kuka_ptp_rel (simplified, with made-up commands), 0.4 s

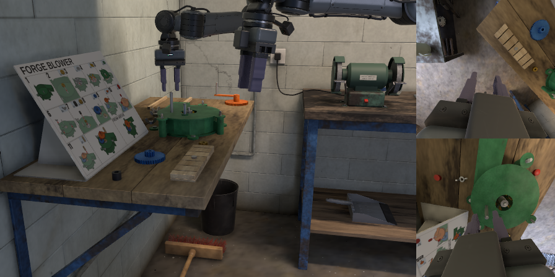R joints -11 10 -20 107 56 -96 63, 336 -238 995, 0 -1 -100, -99 13 0, 32. L joints -34 7 -7 134 11 -93 4, 261 242 1072, 12 1 -99, 9 -100 0, 39. Torso joints 701. Base. Camera 621 1071 1217, -29 -91 -29, -95 30 0

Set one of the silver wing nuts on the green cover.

R: PTP_REL {A1 -1.43, A2 -7.26, A3 16.69, A4 -2.65, A5 -11.50, A6 3.54, A7 -27.67}
L: PTP_REL {A1 0.07, A2 0.02, A3 -0.06, A4 -0.04, A5 -0.01, A6 -0.01, A7 0.08}
